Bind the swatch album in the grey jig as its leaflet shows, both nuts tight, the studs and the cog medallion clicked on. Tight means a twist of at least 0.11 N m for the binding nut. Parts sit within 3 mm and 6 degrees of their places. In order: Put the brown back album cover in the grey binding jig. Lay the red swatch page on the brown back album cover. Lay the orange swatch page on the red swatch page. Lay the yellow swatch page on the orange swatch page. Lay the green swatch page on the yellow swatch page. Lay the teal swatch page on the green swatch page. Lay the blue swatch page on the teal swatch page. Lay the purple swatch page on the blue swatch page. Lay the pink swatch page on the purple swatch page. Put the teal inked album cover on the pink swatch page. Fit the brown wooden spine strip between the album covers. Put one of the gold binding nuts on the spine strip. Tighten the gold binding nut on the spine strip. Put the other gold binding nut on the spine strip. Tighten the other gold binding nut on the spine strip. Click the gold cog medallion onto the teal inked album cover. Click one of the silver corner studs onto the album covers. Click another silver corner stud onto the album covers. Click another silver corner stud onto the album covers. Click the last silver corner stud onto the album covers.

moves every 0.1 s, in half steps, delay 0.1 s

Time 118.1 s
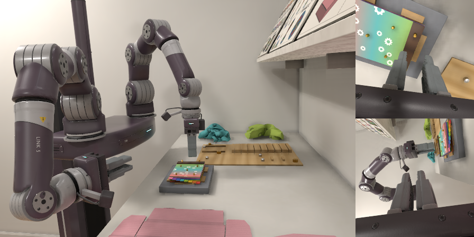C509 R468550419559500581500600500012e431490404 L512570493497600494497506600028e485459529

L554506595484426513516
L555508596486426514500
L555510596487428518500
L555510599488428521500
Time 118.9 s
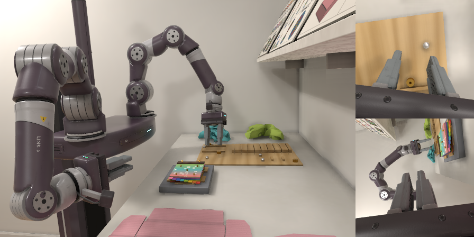C509 R468550420559500581500600500012e431490404 L537573535491592462407506537044e503463559

L523518541496464515500
L510512519498480509500
hold
hold
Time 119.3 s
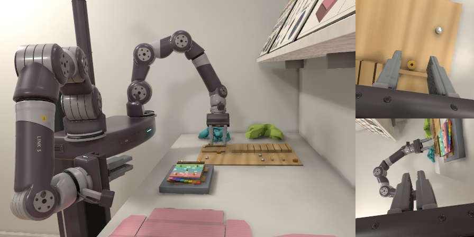C509 R468550420559500581500600500012e431490404 L540576540491590458402499520044e507466563

hold
hold
L502516504501500498484
L503532505
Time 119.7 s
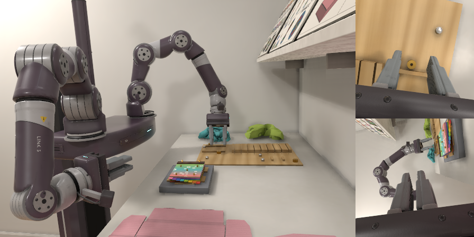C509 R468550420559500581500600500012e431490404 L540576540491591459402500521044e507466563

L503536505
L500530503
L500518503
L497508503
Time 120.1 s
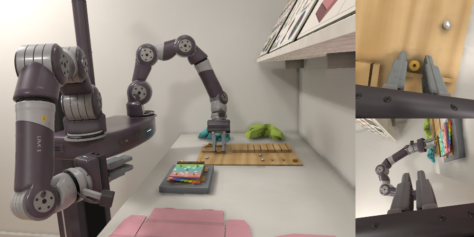C509 R468550420559500581500600500012e431490404 L541583541491591459402500521028e511470563

hold
hold
hold
L499500502499500502472
hold
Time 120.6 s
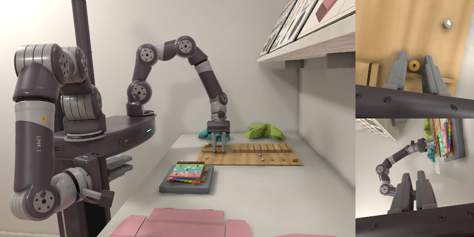C509 R468550420559500581500600500012e431490404 L541584541492591459402500521028e511471563

L499500502500500500500
hold
hold
hold
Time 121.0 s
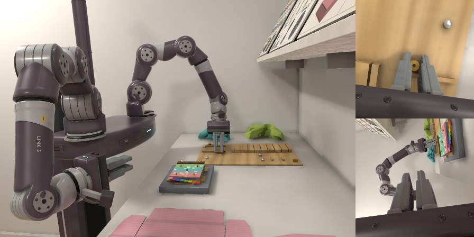C509 R468550420559500581500600500012e431490404 L541584541491591459402500521016e511471564

L498476499
L493454489
L476454457
L458464420
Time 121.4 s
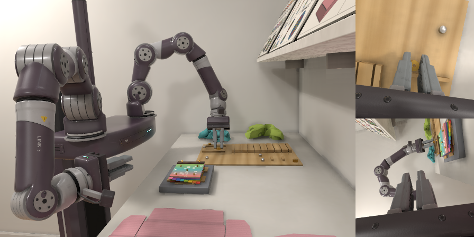C509 R468550420559500581500600500012e431490404 L540578539492591459402500520016e508468563

L451472399
L448474394
L448474394
L450474395
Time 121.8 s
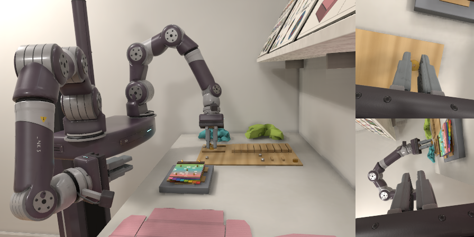C509 R468550420559500581500600500012e431490404 L528571514492591460402500521016e498460549

L450474398
L453476406
L462480427
L474486447
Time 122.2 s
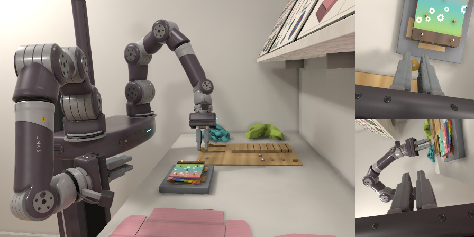C509 R468550420559500581500600500012e431490404 L520567496492591460402500521016e492457541

L484494469
L490502481
L496506492
L498506499
